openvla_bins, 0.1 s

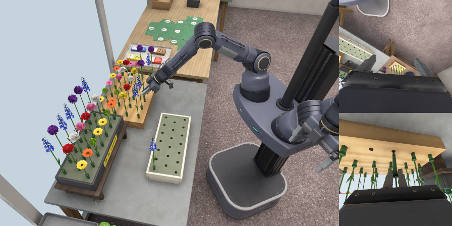R -151 -122 1486, -68 52 53, 7 75 -65, 13. L 432 126 797, -18 70 69, 37 70 -61, 110. Base. Camera 1914, 1 -66 -75

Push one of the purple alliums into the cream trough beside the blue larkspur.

128 128 128 128 128 128 29 128 128 128 128 128 128 255 128 128 128
